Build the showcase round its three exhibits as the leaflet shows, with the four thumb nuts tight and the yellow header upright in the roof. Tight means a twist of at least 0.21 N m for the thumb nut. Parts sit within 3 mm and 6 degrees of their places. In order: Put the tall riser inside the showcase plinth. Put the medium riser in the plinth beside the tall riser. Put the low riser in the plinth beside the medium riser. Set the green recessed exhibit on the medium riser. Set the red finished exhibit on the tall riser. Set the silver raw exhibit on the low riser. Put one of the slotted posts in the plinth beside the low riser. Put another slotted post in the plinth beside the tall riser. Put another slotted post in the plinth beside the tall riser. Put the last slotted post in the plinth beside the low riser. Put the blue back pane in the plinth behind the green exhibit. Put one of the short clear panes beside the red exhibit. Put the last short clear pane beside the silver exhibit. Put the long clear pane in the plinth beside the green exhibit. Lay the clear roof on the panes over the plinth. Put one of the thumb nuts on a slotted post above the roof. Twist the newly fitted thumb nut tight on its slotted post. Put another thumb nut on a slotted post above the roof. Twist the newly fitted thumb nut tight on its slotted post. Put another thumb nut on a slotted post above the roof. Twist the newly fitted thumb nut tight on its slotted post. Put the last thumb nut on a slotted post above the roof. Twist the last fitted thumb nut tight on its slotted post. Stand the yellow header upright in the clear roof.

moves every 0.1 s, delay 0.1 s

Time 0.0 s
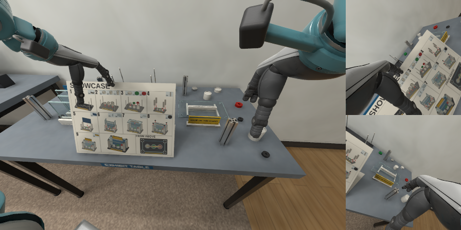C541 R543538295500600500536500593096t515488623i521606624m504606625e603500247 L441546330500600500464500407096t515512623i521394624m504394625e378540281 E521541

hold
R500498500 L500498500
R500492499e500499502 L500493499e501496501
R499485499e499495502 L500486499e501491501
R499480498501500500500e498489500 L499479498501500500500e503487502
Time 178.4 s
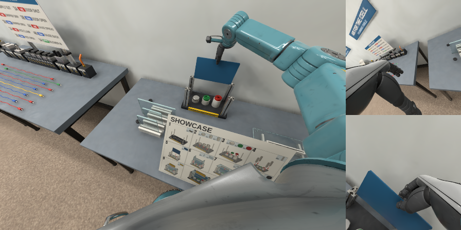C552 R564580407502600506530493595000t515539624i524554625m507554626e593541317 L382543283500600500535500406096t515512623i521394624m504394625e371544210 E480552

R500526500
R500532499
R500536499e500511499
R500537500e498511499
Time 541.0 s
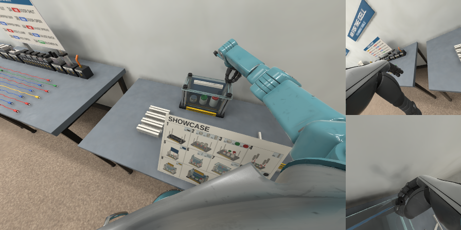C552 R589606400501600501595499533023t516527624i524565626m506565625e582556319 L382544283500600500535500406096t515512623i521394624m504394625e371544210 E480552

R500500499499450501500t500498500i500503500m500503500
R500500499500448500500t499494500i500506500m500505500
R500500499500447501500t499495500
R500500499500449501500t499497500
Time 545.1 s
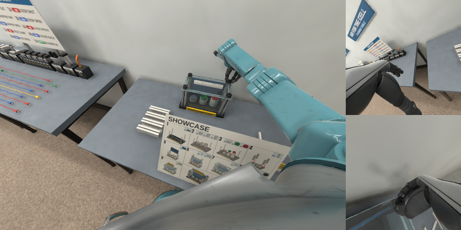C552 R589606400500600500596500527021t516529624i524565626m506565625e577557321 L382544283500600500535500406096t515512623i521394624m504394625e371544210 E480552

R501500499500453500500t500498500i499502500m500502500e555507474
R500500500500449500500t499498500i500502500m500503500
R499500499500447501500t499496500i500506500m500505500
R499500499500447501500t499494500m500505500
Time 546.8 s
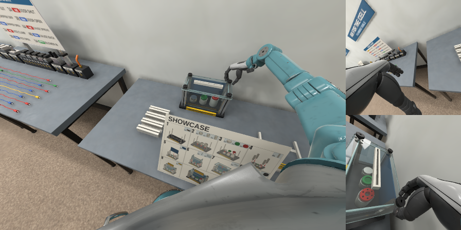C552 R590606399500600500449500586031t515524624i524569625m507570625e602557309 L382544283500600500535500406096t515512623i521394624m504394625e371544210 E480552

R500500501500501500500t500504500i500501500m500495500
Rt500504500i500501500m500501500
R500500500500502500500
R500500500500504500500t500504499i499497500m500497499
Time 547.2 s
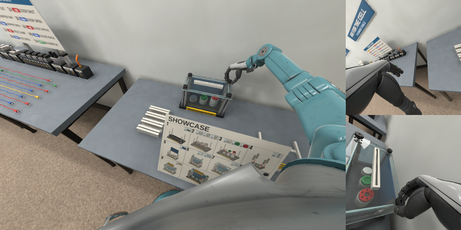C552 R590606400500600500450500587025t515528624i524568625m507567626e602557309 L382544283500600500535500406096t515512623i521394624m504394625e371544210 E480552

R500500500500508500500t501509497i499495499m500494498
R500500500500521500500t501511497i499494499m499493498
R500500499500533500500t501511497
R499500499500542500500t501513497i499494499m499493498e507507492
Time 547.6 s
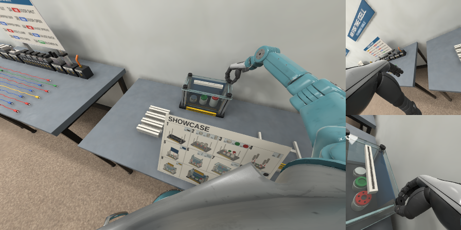C552 R590606399500600500470500595021t515529624i524566625m506565625e605557307 L382544283500600500534500406096t515512623i521394624m504394625e371544210 E480552

R499500500500547500500t502514496i499492498m500492497
R499500501500550500500t502515496m500491497
R500500501500551500500t503516495
R500500500500551500500t503517495i499491498m500491497
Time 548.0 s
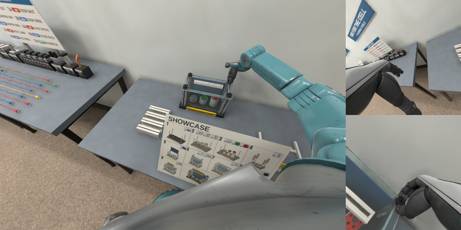C552 R589606399500600500535500594020t514530624i524565625m506565625e605559306 L382544283500600500535500406096t515512623i521394624m504394625e371544211 E480552

R500500500500551500500
R500499501500549500500
R500500501500545500500
R499500500500538500500
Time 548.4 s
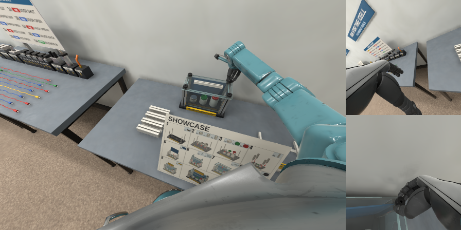C552 R589606400499600501591500541020t514529624i524564625m506564625e584560317 L382544283500600500535500406096t515512623i521394624m504394625e371544211 E480552

R499499500499523499500
Rt504516495i498494498m500493497
hold
hold
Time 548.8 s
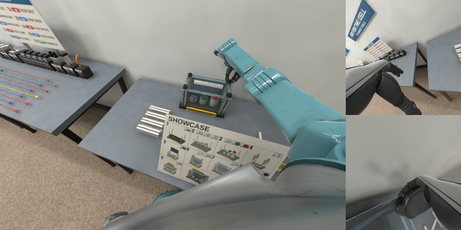C552 R589606400500600500598500522020t514529624i524564625m506564625e575557321 L382544283500600500534500406096t515512623i521394624m504394625e371544210 E480552

hold
Ri499493498
Rt502512497i499495498m500494498
R500500500500499500500t501503499i500498499m500498499
R500500500500494500500t500499500i500501500m500501500
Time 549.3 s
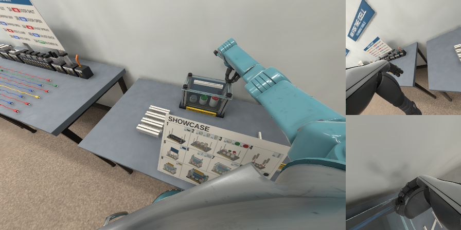C552 R589606400500600500597500523021t514529624i524565625m507565625e576557321 L382544283500600500535500406096t515512623i521394624m504394625e371544210 E480552

R500500500500480501500t500499500i500501500m500501500
R500500500500465501500t500498500i500502500m500502500
R501500499500456500500t500498500i500502500m500502500
R501500499500451500500t500494500i500506500m500506500e548502473
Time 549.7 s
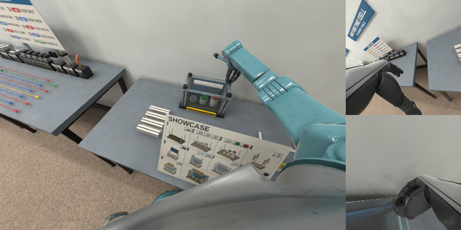C552 R589606400500600500584500555025t515527624i524567625m507567626e586561317 L382544283500600500534500406096t515512623i521394624m504394625e371544210 E480552

R501500499500449501500i500505500
R501500499500448501500
R501500500500450501500
R501500500500453501500e514491492
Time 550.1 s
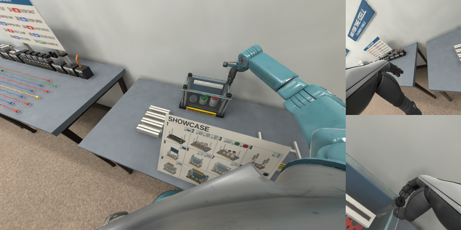C552 R589606399501600499517500599036t514521624i524572625m507573626e605560305 L382544283500600500534500406096t515512623i521394624m504394625e371544210 E480552

R501500500500455501500
R502500501501457501500
R501500501500460501500
R500500501500474500500
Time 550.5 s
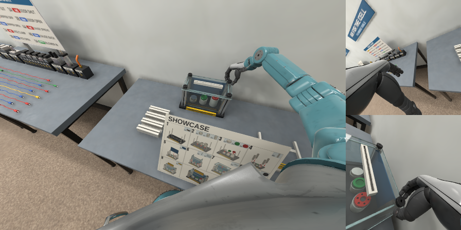C552 R590606399500600500463500593036t514521624i524572625m507573626e605559306 L382544283500600500535500406096t515512623i521394624m504394625e371544210 E480552

hold
hold
R501500500500500500500
hold
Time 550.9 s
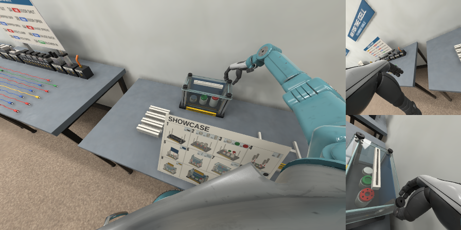C552 R590606400500600500449500586036t514521624i524572625m507573626e601558309 L382544283500600500535500406096t515512623i521394624m504394625e371544210 E480552

R500500500
Rt501506500i500495500m500494500
Ri500490500
R501501500500501500500i500495500m500494500
Rt500504500i500495500m500494500
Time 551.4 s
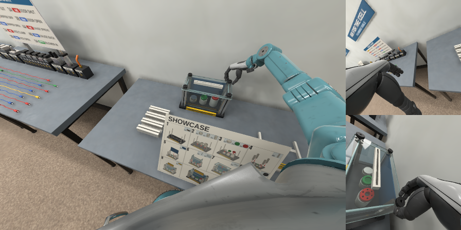C552 R590606400500600500449500586028t515525624i524568625m507568626e601558309 L382544283500600500535500406096t515512623i521394624m504394625e371544210 E480552

R501501499500501500500t500504500i500501500
Rm500499499
R501501499500502500500t500505499i499496499m500496498
R500500500500505500500t501511497i499491498m499492497
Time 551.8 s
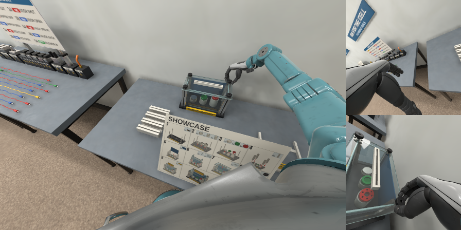C552 R590606399500600500450500586023t515528625i524567626m507566626e602558309 L382544283500600500534500406096t515512623i521394624m504394625e371544210 E480552

R500500500500514500500t501514495i498489497m499490496
R500500499500528500500t502516495m499490496
R500500499500539500500e510509489
R500500499500545500500
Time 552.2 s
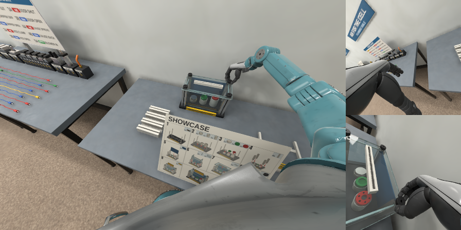C552 R590606399500600500476500597020t515530624i524565625m506565625e606560305 L382544283500600500535500406096t515512623i521394624m504394625e371544210 E480552

R500500500500549500500
R500500500500550500500
R500500500500551500500
R500500500500551499500
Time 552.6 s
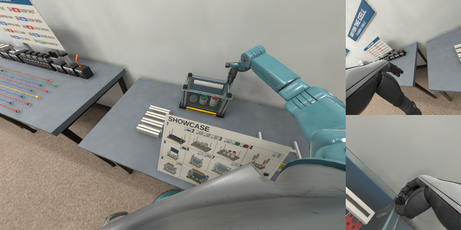C552 R589606399499600500544500590020t516530624i524565625m506564625e599563308 L382544283500600500535500406096t515512623i521394624m504394625e371544210 E480552

R500500500500550499500
R500500500500547500500
R500500500500543500500
R500499500500530499500
